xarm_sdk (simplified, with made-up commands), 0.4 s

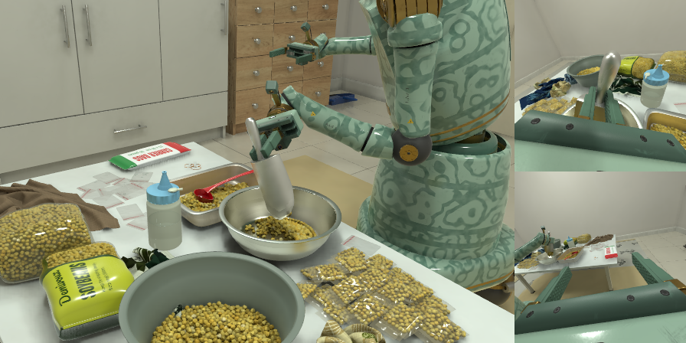R 470 -428 243, 59 80 -7, 81 -59 2, 110. L 475 365 191, 24 94 -23, 85 -32 -42, 17. Camera 393 1298 559, 9 -91 -40, -99 -11 3
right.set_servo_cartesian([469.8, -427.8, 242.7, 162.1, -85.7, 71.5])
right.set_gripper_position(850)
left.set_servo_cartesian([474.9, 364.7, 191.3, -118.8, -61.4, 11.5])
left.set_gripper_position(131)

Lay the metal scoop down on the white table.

right.set_servo_cartesian([469.7, -427.9, 242.6, 161.7, -85.8, 72.0])
left.set_servo_cartesian([459.1, 337.6, 184.1, -81.9, -68.7, -21.8])
left.set_gripper_position(0)
